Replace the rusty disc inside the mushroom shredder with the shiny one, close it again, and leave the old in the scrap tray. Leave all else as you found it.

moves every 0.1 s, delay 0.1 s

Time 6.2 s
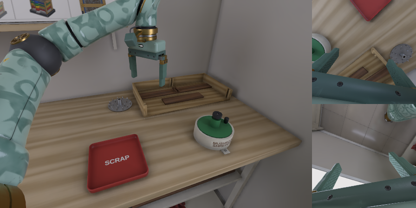C533 R629553161500600500420500560110e605515226 L492555367499600499420500560110e432525335 E537533

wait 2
L510501498500510500460
L520503495501523499460
L524504494501535500460
L523503495500544500474
L523503495500548500500
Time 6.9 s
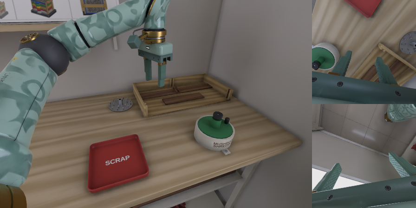C533 R629553160500600500420500560110e605515226 L500557365500600500451500587044e439523336 E537533

L524504494501549500500
L524503494501550500500
L524503494500550500500
L524503495500549500500
L524504495500549500500
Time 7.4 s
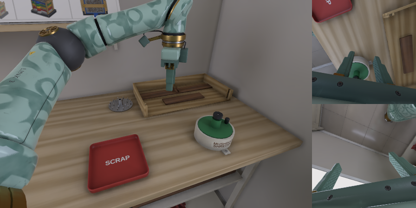C533 R629553160500600500420500560110e605515226 L513559362500600500541500591044e450521335 E537533

L524503494500550499500
L523503494501549499500
L523503495501548500500
L523504495500549500500
L524504494500550500500
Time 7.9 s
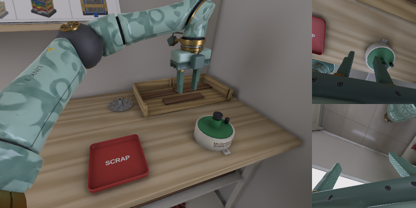C533 R629553160500600500420500560110e605515226 L527561359499600500598501520044e462519333 E537533

L524504495501550500500
L524503495501550499500
L523503494500549499500
L523503495500549500500
L524504495501549500500
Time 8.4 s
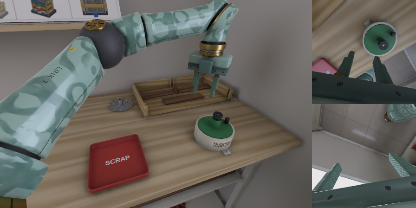C533 R629553160500600500420500560110e605515226 L540563356500600499573500432044e475518329 E537533

L524504494501549500500
L523503494500548500500
L521503495500539500500
L517503496500528499500
L510501498501516499500
